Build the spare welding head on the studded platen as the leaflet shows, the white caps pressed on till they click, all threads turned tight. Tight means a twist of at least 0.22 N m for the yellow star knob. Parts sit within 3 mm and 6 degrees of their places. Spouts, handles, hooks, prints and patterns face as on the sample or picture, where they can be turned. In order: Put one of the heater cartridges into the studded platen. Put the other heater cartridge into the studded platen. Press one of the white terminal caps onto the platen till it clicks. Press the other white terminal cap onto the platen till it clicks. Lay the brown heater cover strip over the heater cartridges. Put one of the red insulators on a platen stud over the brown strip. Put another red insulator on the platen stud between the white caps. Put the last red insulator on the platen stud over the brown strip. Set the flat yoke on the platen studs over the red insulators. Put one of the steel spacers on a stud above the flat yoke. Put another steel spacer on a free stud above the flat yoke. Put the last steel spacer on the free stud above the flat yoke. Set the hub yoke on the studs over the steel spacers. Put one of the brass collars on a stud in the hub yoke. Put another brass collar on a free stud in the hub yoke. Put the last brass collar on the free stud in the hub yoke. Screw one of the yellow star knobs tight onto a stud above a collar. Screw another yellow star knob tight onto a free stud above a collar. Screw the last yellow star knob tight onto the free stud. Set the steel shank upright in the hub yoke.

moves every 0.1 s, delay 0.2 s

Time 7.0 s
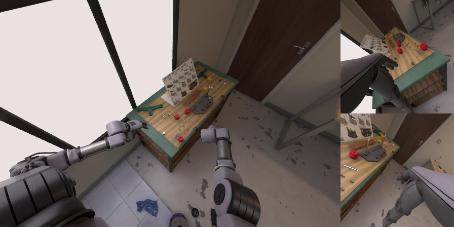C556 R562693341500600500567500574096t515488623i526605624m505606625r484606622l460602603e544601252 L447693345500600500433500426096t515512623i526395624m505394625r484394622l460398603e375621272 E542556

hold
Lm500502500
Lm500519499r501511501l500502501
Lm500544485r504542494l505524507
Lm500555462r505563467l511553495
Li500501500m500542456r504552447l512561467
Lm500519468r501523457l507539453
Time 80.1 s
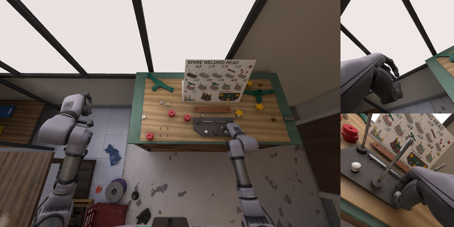C568 R593702298501600503500497600007t514535623i521555625m505559624r488543555l472540551e585646192 L409634314493594533519534408004t515468608i522440609m505456574r489460566l473462559e401637205 E500569

R500500499
R500499501
R501499501
hold
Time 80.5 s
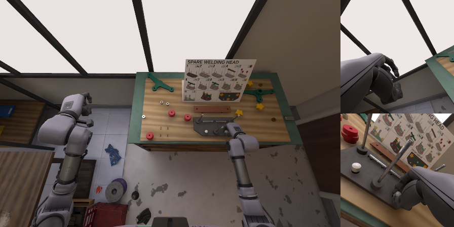C568 R593701298501600501500499600007t514535624i521554625m505560625r488543555l472540551e585646193 L408634313493594533519534408004t515468608i522440609m505456574r489460566l473462559e401637205 E500569

hold
R500500500t503519493i499491496m500490496
Rt499500500i500499500m500499500
Rt500499500i500501500m500501500
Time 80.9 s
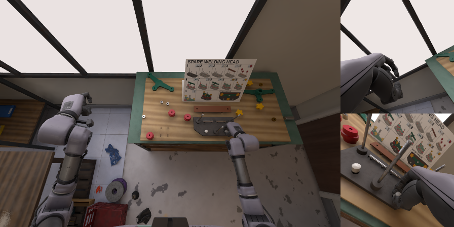C568 R593701298501600501500499600007t514535624i521554625m505560625r488543555l472540551e585646193 L408634313493594533519534408004t515468608i522440609m505456574r489460566l473462559e401637205 E500569

hold
R500494499t500501499i500501499m500501499
R500485500t500500499m500501500
R500470501t500496500i500505500m500504500r500500501
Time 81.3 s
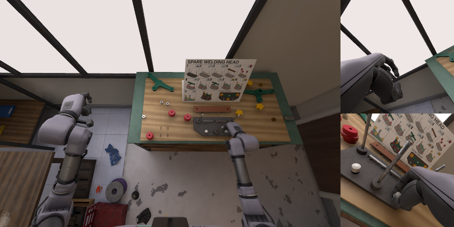C568 R593700298500600501500499600011t513532624i521556625m505562625r488543555l472540551e585646193 L408634313493594533519534408004t515468608i522440609m505456574r489460566l473462559e401637205 E500569

R499458504t501492500i501512500m500508500r500498505l500499504
R497451512t501494501i501510501m500506500r500499505l500499505
R493452521m500502500r500499505l500499505
R488465535r500499505l500499505
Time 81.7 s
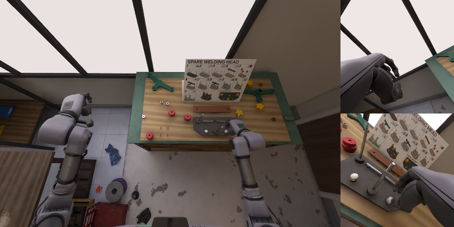C568 R593685300501600501500499600026t514526624i522566625m505569625r488542559l473539554e590644195 L409634313493594533519534408004t515468608i522440609m505456574r489460566l473462559e401637205 E500569

R484484546r500499505
R482505551r500499504l500499503
R482519551
R484529546
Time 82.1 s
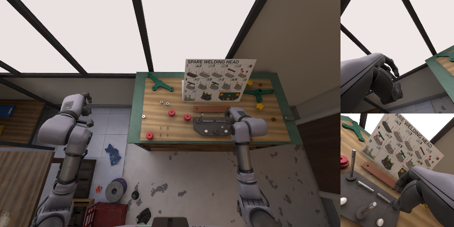C568 R587677317500600501500499600027t514526624i522567626m505568625r489541565l473538559e580648214 L408634313493594533519534408004t515468608i522440609m505456574r489460566l473462559e401637205 E500569

R486531540
R490528530
R493521521
R497512510
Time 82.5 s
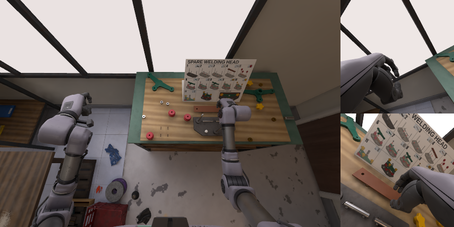C568 R581688333500600500500500600026t514526624i522567626m505568625r489540566l473538559e569647230 L408634313493594533519534408004t515468608i522440609m505456574r489460566l473462559e401637205 E500569

hold
hold
hold
hold
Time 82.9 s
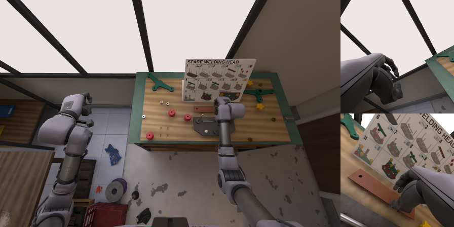C568 R580691336500600500500500600026t514526624i522567626m505568625r489540566l473538559e567646232 L409634313493594533519534408004t515468608i522440609m505456574r489460566l473462559e401637205 E500569

Rt501500500
Rt501496501i501506501m500496498
Rt500485502i501518502m500484486
Rt500472501i503528501m500477468
Rt500468498i503527499m500481456
Rt500476497i502520497m500492465
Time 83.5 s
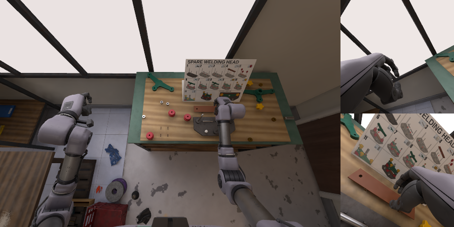C568 R580691336500600501500499600035t515517626i523579627m505557617r489540566l473538559e567646232 L409634313493594533519534408004t515468608i522440609m505456574r489460566l473462559e401637205 E500569

Rm500498484
Rm500500495
Rm500500498
R500498500t501501501i500497501
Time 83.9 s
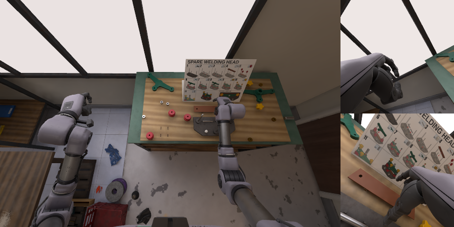C568 R580691336500600501500499600069t515489623i526604625m505543577r489540566l473538559e567646232 L409634313493594533519534408004t515468608i522440609m505456574r489460566l473462559e401637205 E500569

R500486500500500501500t500505501i499493501
R501472501500501503500t500508501i499490500
R501457502500501505500t500511501i499490500
R501456503500501507500t500511500i499490496
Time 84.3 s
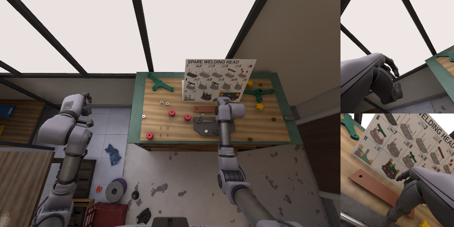C568 R580687336500600501500499600065t515491624i525599626m505543575r489540566l473538559e568646232 L408634313493594533519534408004t515468608i522440609m505456574r489460566l473462559e401637205 E500569

R499487507500501508500t500508500i499490492
R498527509499501509500i499492492
R498552507499501509500t500502496i500496493
R500554505500501508500t500505492i500497494
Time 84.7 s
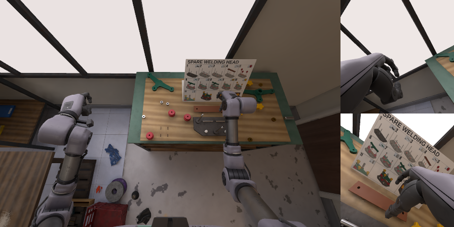C568 R580678338490599501502499600045t515504625i524584620m505543575r489540566l473538559e572645235 L409634313493594533519534408004t515468608i522440609m505456574r489460566l473462559e401637205 E500569

R500547504501501505500t500505493
R500534502501501502500t500504493
R499519501t500504493
Rt500504500i500496499m500500499
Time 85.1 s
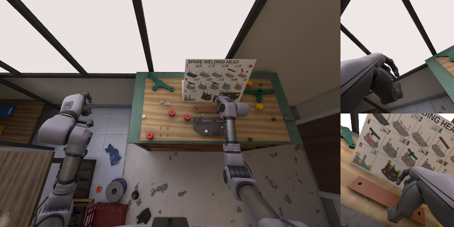C568 R579697340480598500503500600037t515509618i524580613m505543575r489540566l473538559e572644237 L409634313493594533519534408004t515468608i522440609m505456574r489460566l473462559e401637205 E500569

Rt500500499i500500501
Rt500501498i500501500
R500501500
R500504500
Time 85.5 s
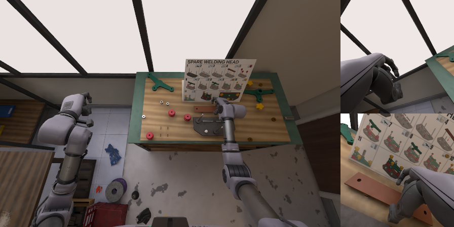C568 R579700340480598501504500600034t515512614i524579613m505543574r489540566l473538559e572644237 L409634313493594533519534408004t515468608i522440609m505456574r489460566l473462559e401637205 E500569

R500508500
R500514499
R501516500
R501514500
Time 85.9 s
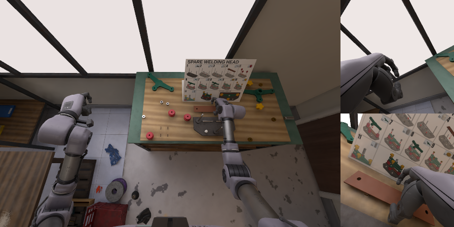C568 R579703340480598501504500600033t515513612i524580613m505543574r489540566l473538559e572644237 L409634313493594533519534408004t515468608i522440609m505456574r489460566l473462559e401637205 E500569

R500509500t500501498i500498498
Rt500505497i500494497
R500502500
Rt500504498i500495499
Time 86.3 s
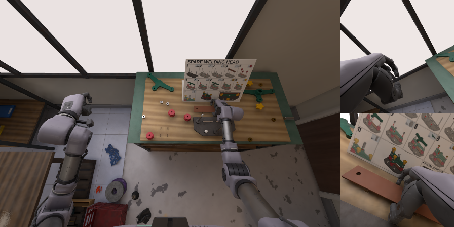C568 R579708340480598501504500600031t515515610i524578611m505543574r489540566l473538559e571644238 L408634313493594533519534408004t515468608i522440609m505456574r489460566l473462559e401637205 E500569

Rt500501500i500499500
Rt501505500i500495499m500500498r500500498l500500498
Rt501510499i499491497m500500497r500500497
Rt501512498i499489496m500500497l500500497
Rt501512497i499488496m500500497r500500497
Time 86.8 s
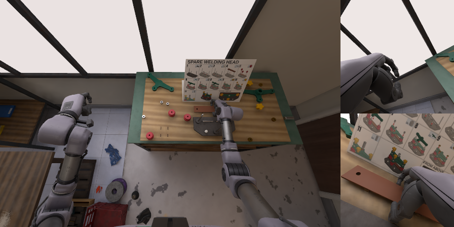C568 R579708340480598501504500600027t516517609i523575610m505543572r489540564l473538558e571644238 L409634313493594533519534408004t515468608i522440609m505456574r489460566l473462559e401637205 E500569

Rt501513496i499487495m500500497r500500497l500500498
Ri499487496m500500497l500500498
Rm500500497r500500497l500500498
Lt500503504i500495506m500500504
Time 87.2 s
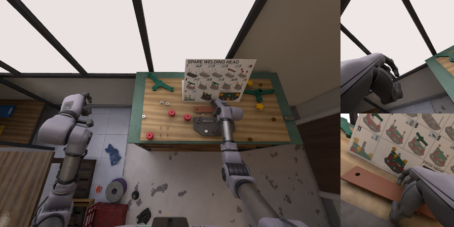C568 R579708340480598501504500600025t514518608i523575610m505543569r489540561l473538555e571644238 L409634313493594533519534408004t515468608i522440609m505456574r489460566l473462559e401637205 E500569

Rm500500497r500501497l500501498 Lt500515513i501481515m500495523
Lt500529516i503465516m500472544
Lt500534511i503464508m500448544
Rt503512498m500501498r500501499l500501498 Lt500529503i502474500m500448527
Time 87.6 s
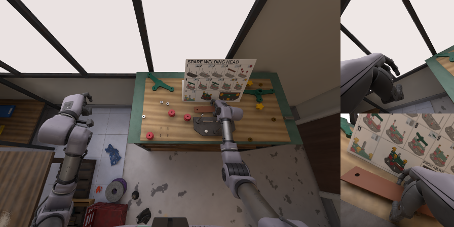C568 R579708340480598501504500600025t514519608i523575610m505543565r488541557l473538553e571644238 L409634313493594533519534408031t515481620i523420625m505452598r489460566l473462559e401637205 E500569

Lt500517499m500462508
Lt500509499m500482501
Lt500504499
hold
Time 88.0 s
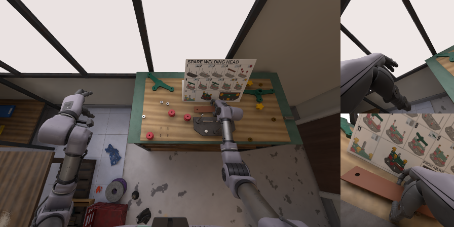C568 R579708340480598501504500600026t515518609i523575610m505544563r488542557l472539551e571644238 L409634313493594533519534408096t515510623i526395624m505396626r489460566l473462559e401637205 E500569

R500498500 Lt500494501i500505501m500502499
R500491500 Lt500490501i499508501m500506499
R500482500 Lt500487501i499510501m500509500
R500467498 Lt500488500i499510500m500510500
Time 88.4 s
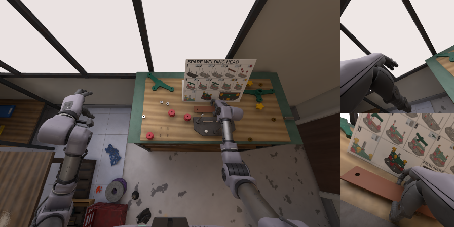C568 R579707340480598501504500600026t515518609i523575610m505544563r488542557l472539551e571644238 L408634313493594533519534408093t515506624i525400625m505397625r489460566l473462559e401637205 E500569

R500454495 Lt500489500i499510500m500510500
R500447490 Li499511500m500511500
R500444486 Lt500493500i499510500m500511500
R500446479 Lt500494500i500504500m500510500
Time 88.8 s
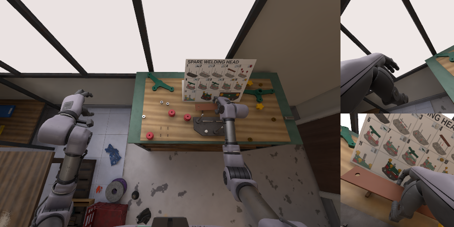C568 R579690338481598501504499600026t515518609i523575610m505544563r488542557l472539551e574645234 L409634313493594533519534408067t515493624i524413626m505409625r489460566l473462559e401637205 E500569

R500449473 Li500504500m500505500
R499455465 Lt500499500i500501500m500501500
R500464461 Lt500495500i500504500m500502500r500500499l500500499
R500489465 Lt500499500i500501500r500500501l500500501
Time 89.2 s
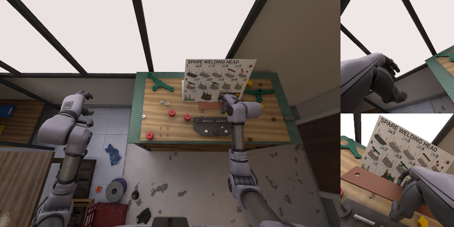C568 R579669328481598502504499600026t515518609i523575610m505544563r488542557l472539551e579646226 L409634313493594533519534408054t515487624i524419626m505418625r489460566l473462559e401637205 E500569

R499512475 Lt500497500i500502500r500500499l500500499
R499519486 Lt500502500i500499500r500500501l500500501
R500514495
R501507500
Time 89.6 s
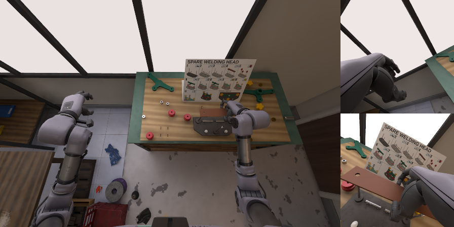C568 R579669316481598501504500600026t515518609i523575610m505544563r488542557l472539551e583647215 L408634313493594533519534408050t515485624i523421626m505420625r489460565l473462559e401637205 E500569

hold
hold
hold
R500500501500502501500
R500500501500503503500
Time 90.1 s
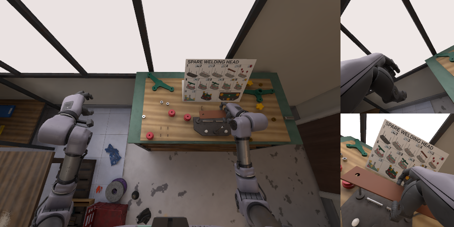C568 R579671316480598501504500600026t515518609i523575610m505544563r488542557l472539551e583647214 L409634313493594533519534408052t515487624i524420626m505420625r489460566l473462560e401637205 E500569

hold
R501500500500501501500
R500500500
hold
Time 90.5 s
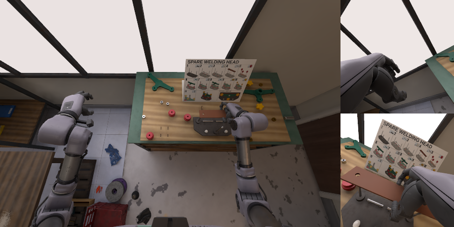C568 R579671317478598501506500600026t515518609i523575610m505544563r488542557l472539551e583647214 L409634313493594533519534408052t515487624i524420626m505420625r489460566l473462560e401637205 E500569

hold
hold
R499500500
R499501500
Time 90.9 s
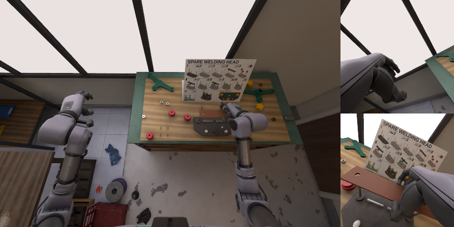C568 R579671317478598501507500600026t515518609i523575610m505544563r488542557l472539551e583647214 L409634313493594533519534408052t515487624i524420626m505420625r489460566l473462560e401637205 E500569

R500503500
R500504500
R500504500
R500503500
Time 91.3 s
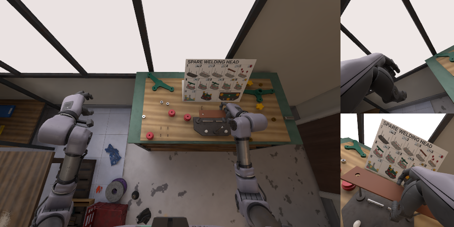C568 R579672317478597501507500600026t515518609i523575610m505544563r488542557l472539551e583647213 L409634313493594533519534408052t515487624i524420626m505420625r489460566l473462560e401637205 E500569

hold
R501501500
hold
R500500500
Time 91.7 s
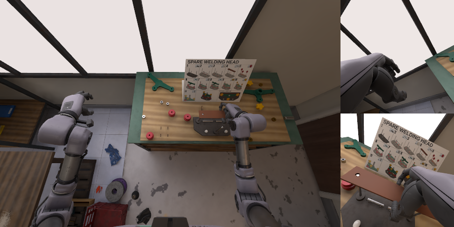C568 R579673317478597501507500600026t515518609i523575610m505544563r488542557l472539551e582647213 L409634313493594533519534408052t515487624i524420626m505420625r489460566l473462560e401637205 E500569

hold
R500500500
R500504500
R500509500
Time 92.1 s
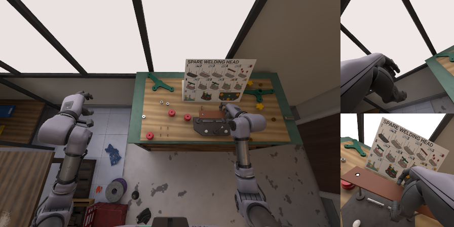C568 R579674317478597501507500600026t515518609i523575610m505544563r488542557l472539551e582647213 L409634313493594533519534408052t515487624i524420626m505420625r489460566l473462560e401637205 E500569

R500510500t504513497i499487495m500501499r500501499l500501500
R500508500
R500506500
R500506500
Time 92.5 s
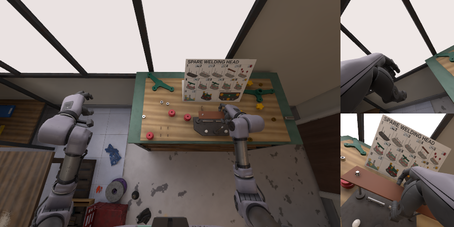C568 R579677316478597501507500600027t516518609i523575610m505545563r488543556l472540551e582648212 L409634313493594533519534408052t515487624i524420626m505420625r489460566l473462560e401637205 E500569

R500505500
hold
R500501500
hold
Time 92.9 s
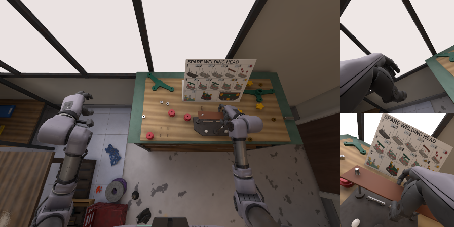C568 R579679317478597501507500600027t516518609i523575609m505545562r488543556l472540551e581648212 L409634313493594533519534408052t515487624i524420626m505420625r489460566l473462560e401637205 E500569

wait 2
R500497500
R500493500
R500490500
R500491500t501513498
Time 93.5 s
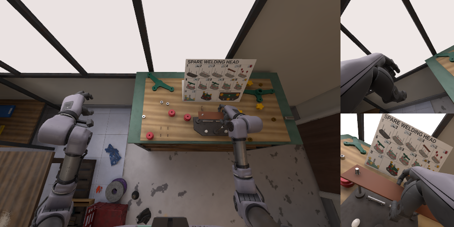C568 R579678316478598501507500600027t516518609i523575609m505545562r488543556l472540551e581648212 L409634313493594533519534408052t515487624i524420626m505420625r489460566l473462560e401637205 E500569

R500495500
hold
hold
hold
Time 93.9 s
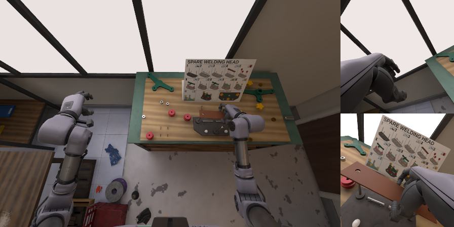C568 R579676316478597501507500600027t515518609i523574609m505545562r488543556l472540551e582648212 L409634313493594533519534408052t515487624i524420626m505420625r489460566l473462560e401637205 E500569

R499500500500500496500
R499501500500500491500
R498502500500500490500
R499502500500500490500
R500501500
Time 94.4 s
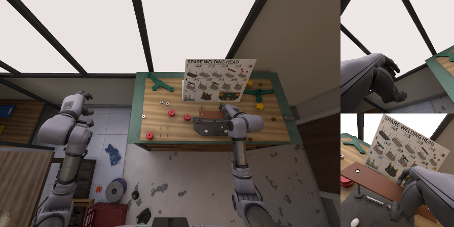C568 R579676316485599501507499600027t515518609i523574609m505545562r488543556l472540551e576649213 L408634313493594533519534408052t515487624i524420626m505420625r489460566l473462560e401637205 E500569

hold
hold
R500500500500500503500
R500500500500500506500
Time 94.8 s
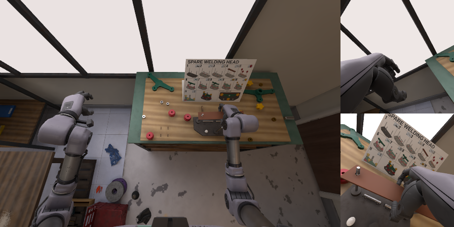C568 R579677316492600502507499600027t515518609i523574609m505545562r488543556l472540551e573649214 L409634313493594533519534408052t515487624i524420626m505420625r489460566l473462560e401637205 E500569

R501500500500500507500
R501500500500500506500
hold
hold
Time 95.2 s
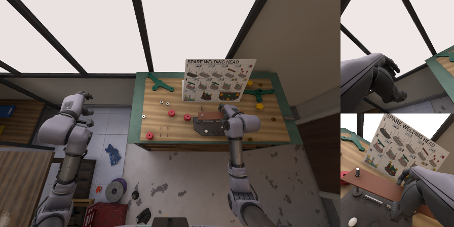C568 R579677316485599501507500600027t515518609i523574609m505545562r488543556l472540551e578649213 L409634313493594533519534408052t515487624i524420626m505420625r489460566l473462560e401637205 E500569

hold
hold
R500499500499500501500t503513496i499488496
hold
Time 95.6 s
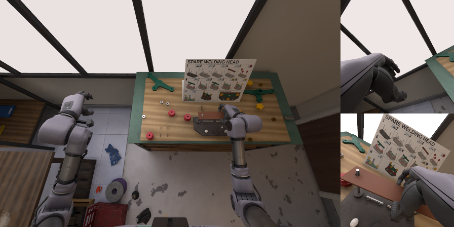C568 R579677316483598501507500600027t515518609i523574609m505545562r488543556l472540551e579648213 L408634313493594533519534408052t515487624i524420626m505420625r489460566l473462560e401637205 E500569

hold
hold
R501501500
R501501500
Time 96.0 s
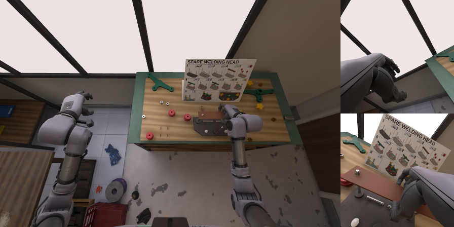C568 R579677316482598501507501600027t515518608i523575609m505545562r488543556l472540551e579648213 L409634313493594533519534408052t515487624i524420626m505420625r489460566l473462560e401637205 E500569

R500503500
R500505500
R500505500
R500503500
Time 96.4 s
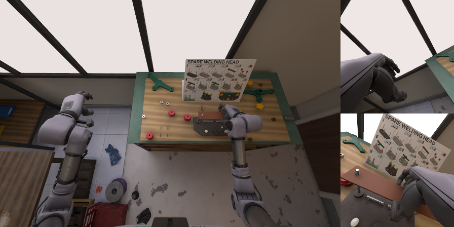C568 R579677316482598501507501600027t516518608i523575609m505545562r488543556l472540551e579648213 L409634313493594533519534408052t515487624i524420626m505420625r489460566l473462560e401637205 E500569

R500501500
hold
hold
R500511500
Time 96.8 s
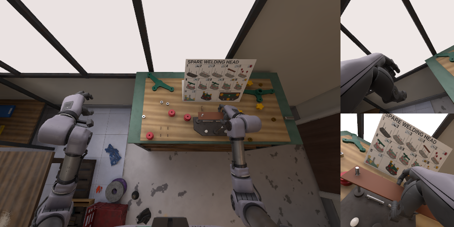C568 R579679316482598501507501600027t516518608i523575609m505545562r488543556l472540551e579648213 L408634313493594533519534408052t515487624i524420626m505420625r489460566l473462560e401637205 E500569

R500522500
R500533499
R500537500
R500539500
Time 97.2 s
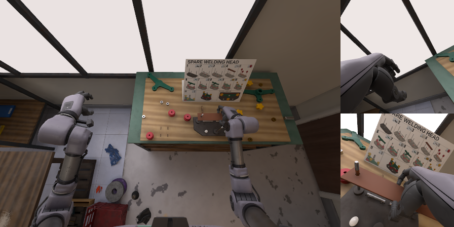C568 R579686316482598500507501600027t516518608i523575609m505545562r488543556l472540551e577649212 L408634313493594533519534408052t515487624i524420626m505420625r489460566l473462560e401637205 E500569

R500536500
R500527499
R500517499
R500507500
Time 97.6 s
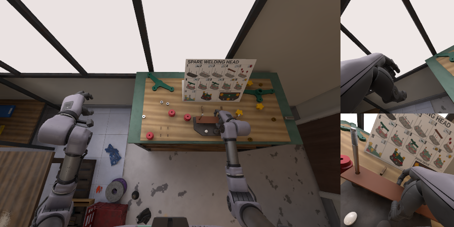C568 R579701316482598500507501600027t516518608i523575609m505545562r488543556l472540551e574649212 L408634313493594533519534408052t515487624i524420626m505420625r489460566l473462560e401637205 E500569

R500503500
R500500500
hold
Rt502510498i499490497 L499501500
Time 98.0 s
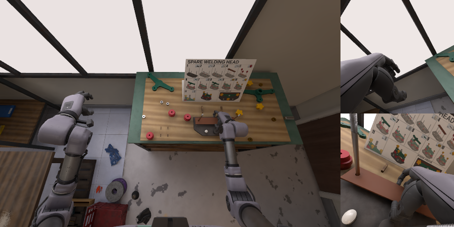C568 R579703316482598501507501600027t516518608i523575609m505545562r488543556l472540551e574649212 L409634313493594533519534408052t515487624i524420626m505420625r489460566l473462560e401637205 E500569

R500500500500501500500t501503499i500497499 L494507503
Rt500499500i500501500 L487515506499501499500
L476526511496504497500
R500498500t500499500 L468534515494506495500
R499493500t500499500i500500499 L462540518492507493500
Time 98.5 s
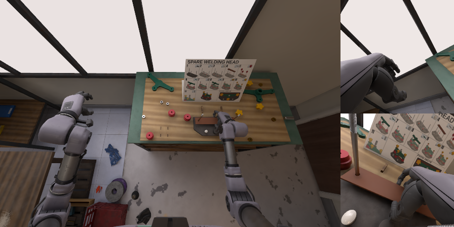C568 R579703316482598501507501600029t515517608i524576610m505545562r488543556l472540551e574649212 L405638315494594532518533407052t515487624i524420626m505420625r489460566l473462560e394632203 E500569

R501486500t500498500i500501501 L462542519491508492500
R503474500501500499500i500502501 L462543519491509491500
R505462499502500498500i500501501m500499505r500498504l500498504 L462544519491509491500
R509453498504502497500t500500501m500498507r500497506l500499504 L463544518491508492500
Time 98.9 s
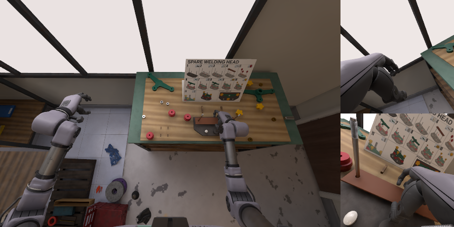C568 R579699316482598501508500600031t515515608i524577610m505545562r488543556l472540551e575649211 L391655322506598521511520403052t515487624i524420626m505420625r489460566l473462560e385623208 E500569

R512450497506503496500m500499508r500498508l500499504 L465544517491508493500
R513451497508504495500m500500506l500499504 L469543516492508493500
R513452497508504494500m500500505r500500504l500499504 L471542515493507494500
R514453497508504494500 L479536511495505496500
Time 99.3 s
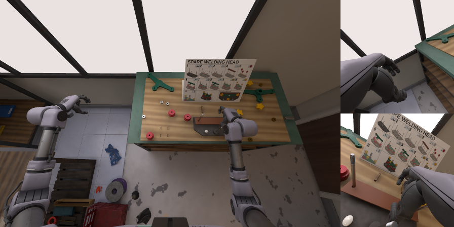C568 R583680315487599508510493599031t515515609i524578610m505544570r489540563l473539555e580648207 L376673328520598506500506400052t515487624i524420626m505420625r489460566l473462560e389625226 E500569

R515451497509504494500r500500502 L487531506497503498500
R517449495509504494500l500500501 L493521502
R517449496509504494500 L497510500
R516450496509504494500
